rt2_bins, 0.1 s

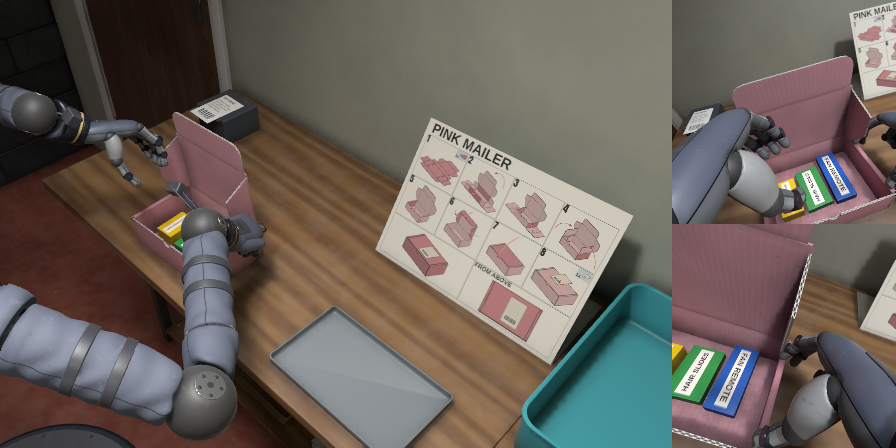R 533 -132 862, -2 40 -92, 100 -1 -3, 86, tips 17 -5 124, 25 95 125, 6 96 125, -10 40 64, -21 39 58. L 484 35 993, 18 -44 -88, -98 -10 -15, 49, tips 15 -13 125, 21 -78 126, 4 -78 125, -12 -79 122, -28 -79 109. Base. Camera 41 -922 1750, 52 53 -67, 71 -71 0

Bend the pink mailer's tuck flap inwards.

0 128 128 128 128 128 128 38 128 128 128 128 128 128 128 128 128 128 128 128 128 128 128 136 126 142 132 132 128 152 128 128 128 128 128 128 128 128 128 128 128 128 128 128 128 128 128 128
